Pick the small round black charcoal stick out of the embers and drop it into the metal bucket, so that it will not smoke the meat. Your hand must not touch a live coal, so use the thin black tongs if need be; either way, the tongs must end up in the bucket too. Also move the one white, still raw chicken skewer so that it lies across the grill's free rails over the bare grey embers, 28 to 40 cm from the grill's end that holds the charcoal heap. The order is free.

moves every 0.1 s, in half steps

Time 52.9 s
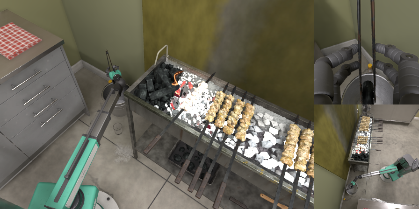C553 R413811573458528586590500544022t519481645i518520645m482522645r482480644e432793495

R500546500e500542498
R500548500e500544498
R500548500e500544500
R500548498e500544498
R500550498e500544498
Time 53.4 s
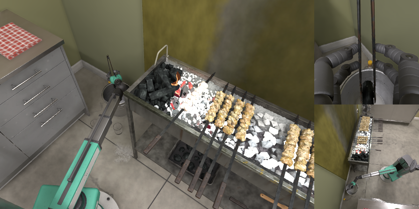C553 R413824572458528586590500544022t519481645i518520645m482522645r482480644e432805495

R500550500e500544500
R500550500e500544500
R500550500e500542500
R500550500e500544500
R500548500e500542500
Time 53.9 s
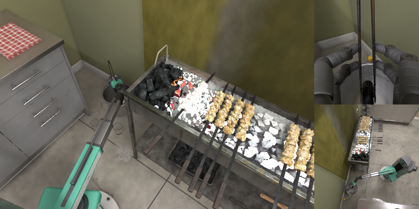C553 R413836573458528586590500544022t519481645i518520645m482522645r482480644e432818495

R500548500e500544500
R500548500e500544500
R500546500e500544500
R500548500e500544500
R500548500e500544500
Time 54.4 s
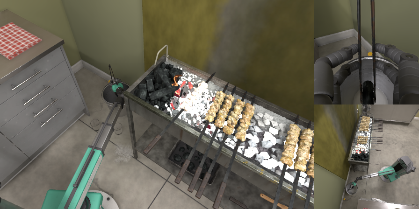C553 R413849573458528586590500544022t519481645i518520645m482522645r482480644e432830495

R500548500e500544500
R500548500e500542500
R500548500e500544500
R500548500e500544500
R500548500e500542500
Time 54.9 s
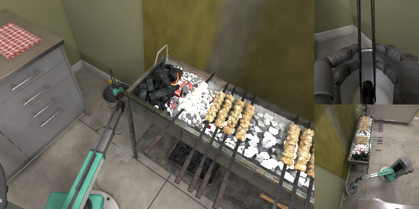C553 R412861573458528586590500544022t519481645i518520645m482522645r482480644e432843495

R500546500e500544498
R500540500e500542498
R502532500e502538498
R502522500e500526498
R500514500e500516498
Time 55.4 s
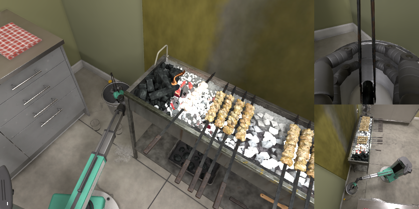C553 R413870573458526587590500544022t519481645i518520645m482522645r482480644e432853495

R500508500e498508498
hold
hold
hold
Rt500505498i500490496m500492497r500509497
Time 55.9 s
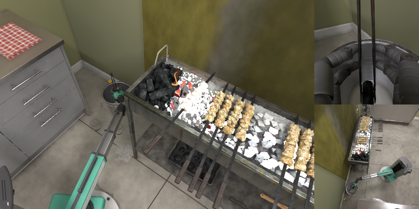C553 R413871573458526587590500544022t519481645i518520645m482522645r482479644e432854495

Rt500501500i500499500m500499500r500501500
Rt500499500i500501500m500501500r500499500
Rt500497500i500502500m500503500r500498500
Rt500496500i500503500m500504500r500497500
Rt500491500i500508500m500507500r500492500
